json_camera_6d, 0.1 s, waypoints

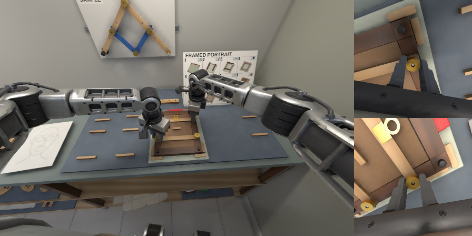R 82 -5 630, 0 67 74, 25 -72 65, 23. L -84 82 552, 0 67 74, -89 -34 30, 24. Base. Head 6 48. Camera 526, 0 -67 -74
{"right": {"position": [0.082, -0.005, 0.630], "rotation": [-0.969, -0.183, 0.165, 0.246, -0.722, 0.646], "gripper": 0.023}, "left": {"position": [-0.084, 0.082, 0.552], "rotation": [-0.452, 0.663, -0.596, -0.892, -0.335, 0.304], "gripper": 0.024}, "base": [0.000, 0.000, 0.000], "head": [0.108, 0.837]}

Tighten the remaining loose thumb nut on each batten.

{"right": {"position": [0.080, -0.005, 0.630], "rotation": [-0.845, -0.397, 0.358, 0.534, -0.630, 0.564], "gripper": 0.000}, "left": {"position": [-0.085, 0.081, 0.552], "rotation": [-0.696, 0.536, -0.478, -0.718, -0.518, 0.465], "gripper": 0.000}, "base": [0.000, 0.000, 0.000], "head": [0.111, 0.837]}
